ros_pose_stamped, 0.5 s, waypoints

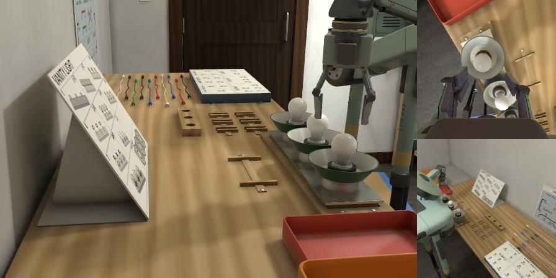R 502 453 1021, -1 0 -100, 85 -53 -1, 75. Base. Camera 971 1241 1253, -24 -92 -31, -97 25 1
pose: {position: {x: 0.5015, y: 0.4525, z: 1.0208}, orientation: {x: -0.876, y: -0.482, z: 0.001, w: 0.003}}
gripper: {position: 0.0745}
base: {forward: 0.0000, left: 0.0000, turn_left: 0.000}

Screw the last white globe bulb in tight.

pose: {position: {x: 0.5015, y: 0.4108, z: 1.0550}, orientation: {x: -0.876, y: -0.482, z: 0.000, w: 0.000}}
gripper: {position: 0.1200}
base: {forward: 0.0000, left: -0.0001, turn_left: 0.000}
